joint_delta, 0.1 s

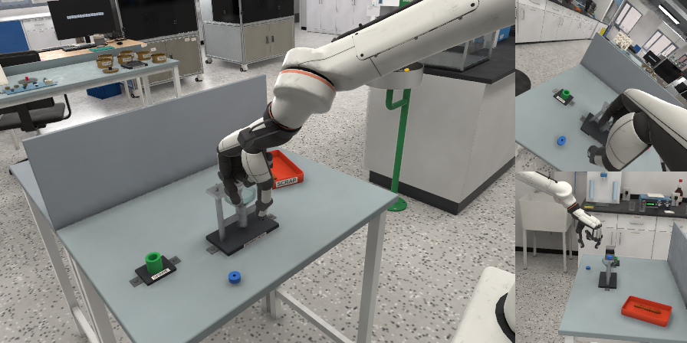R joints -21 -3 119 -42 40 40, 576 151 165, 1 -1 -100, 99 -13 1, 30, tips 21 31 176, 22 103 178, 9 62 105, -14 57 94, -30 56 84. Torso joints 474. Base. Camera 136 623 574, 58 -67 -47, -77 -63 -5

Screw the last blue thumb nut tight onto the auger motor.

R486546528494406547499t500500500i500500500m500500500r500500500l500499501 B500500500
